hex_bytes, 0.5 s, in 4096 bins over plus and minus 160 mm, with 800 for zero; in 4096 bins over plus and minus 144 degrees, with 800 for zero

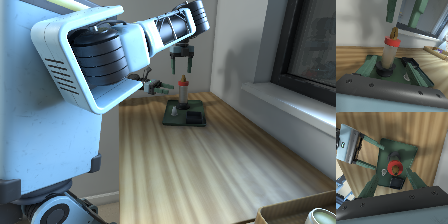R 67 219 976, 0 100 -2, 93 1 37, 76. L 4 320 991, 94 11 -33, -33 -2 -94, 81. Base. Camera 421, 0 41 91, 100 1 0

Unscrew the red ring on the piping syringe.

7D78829DB7F080981B5AB78A766B2480780180F5FA800800800
